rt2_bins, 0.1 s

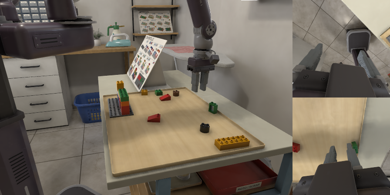R 407 -464 103, -1 1 -100, 82 -57 -1, 29. L 410 262 312, -1 0 -100, -27 -96 0, 94. Base. Camera -341 -677 362, 79 49 -37, 52 -85 -2

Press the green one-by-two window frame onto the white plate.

0 131 113 123 127 127 130 175 128 128 128 128 128 128 0 128 128 128
